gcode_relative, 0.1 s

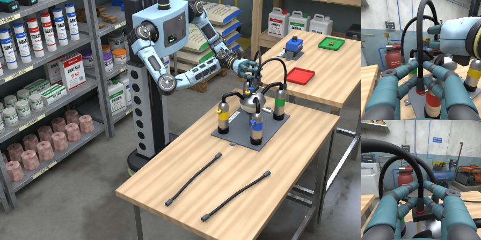R 651 -98 257, 97 -23 2, -23 -97 5, 6, tips 18 -11 131, 19 12 131, -19 12 131, -19 -13 130. L 566 12 188, 88 -47 0, -47 -88 -1, 6, tips 18 11 131, 19 -12 131, -19 -13 131, -19 12 130. Base. Camera 1445 -1766 1179, -51 67 -54, 82 58 -5

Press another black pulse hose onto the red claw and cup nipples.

T1 G91 G1 X-0.2 Y0.0 Z-3.7 A0.0 B0.0 C0.0 S0.0
T2 G91 G1 X-0.1 Y0.0 Z-2.7 A0.0 B0.0 C0.0 S0.0
